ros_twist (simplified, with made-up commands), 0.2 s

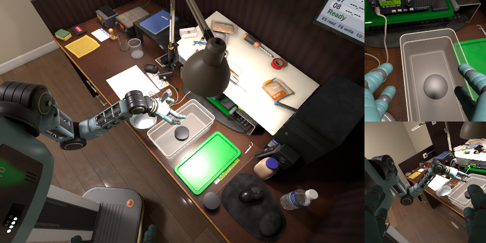R 381 -63 473, -28 94 -19, 91 20 -38, 112, tips 19 -66 131, 19 66 131, -19 66 131, -19 -66 131. L 442 428 184, 58 36 -74, 55 -83 3, 89, tips 19 53 131, 19 -52 131, -19 -52 131, -19 52 131. Camera 507 -47 900, -4 51 -86, 100 6 -1

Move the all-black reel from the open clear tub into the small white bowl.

right_twist: {linear: {x: 0.001, y: -0.002, z: 0.000}, angular: {x: 0.00, y: 0.00, z: 0.00}}
right_gripper: {position: 0.112}
right_thumb: {thumb_x: 0.000, thumb_y: 0.000, thumb_z: 0.000}
right_index: {index_x: 0.000, index_y: 0.000, index_z: 0.000}
right_middle: {middle_x: 0.000, middle_y: 0.000, middle_z: 0.000}
right_ring: {ring_x: 0.000, ring_y: 0.000, ring_z: 0.000}
left_twist: {linear: {x: 0.038, y: -0.114, z: -0.101}, angular: {x: -0.11, y: 0.23, z: 0.50}}
left_gripper: {position: 0.089}
left_thumb: {thumb_x: 0.000, thumb_y: 0.000, thumb_z: 0.000}
left_index: {index_x: 0.000, index_y: 0.000, index_z: 0.000}
left_middle: {middle_x: 0.000, middle_y: 0.000, middle_z: 0.000}
left_ring: {ring_x: 0.000, ring_y: 0.000, ring_z: 0.000}
